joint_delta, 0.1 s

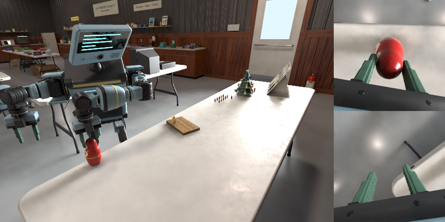R joints 127 66 -80 118 -83 101 -127, 452 -323 165, 0 0 -100, 0 100 0, 53. L joints 126 0 -87 76 -88 93 -87, 519 -67 123, 0 -1 -100, -30 95 -1, 51. Torso joints 303. Base. Camera 1350 38 598, -87 29 -39, 33 94 -3

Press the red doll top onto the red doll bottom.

L497500498500498498500490 B500500500
